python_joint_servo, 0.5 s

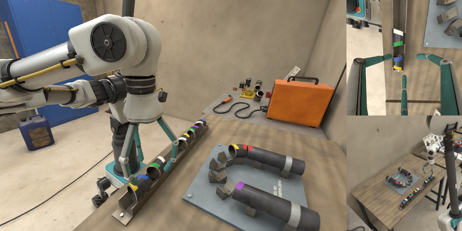R joints 136 60 -100 86 -76 105 -132, 593 -336 109, 1 2 -100, 93 -37 1, 80, tips 0 -47 199, 40 24 200, -40 24 199. Torso joints 149. Camera 830 -554 392, -54 74 -39, 80 60 2
arm.servo_j([2.368, 1.049, -1.739, 1.505, -1.332, 1.841, -2.297])
arm.gripper.move(0.080)
arm.move_thumb(0.000, -0.047, 0.199)
arm.move_index(0.040, 0.024, 0.200)
arm.move_middle(-0.040, 0.024, 0.199)
torso.move(0.149)

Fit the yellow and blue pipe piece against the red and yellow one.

arm.servo_j([2.367, 1.088, -1.756, 1.534, -1.354, 1.847, -2.785])
arm.gripper.move(0.081)
arm.move_index(0.041, 0.024, 0.200)
torso.move(0.147)
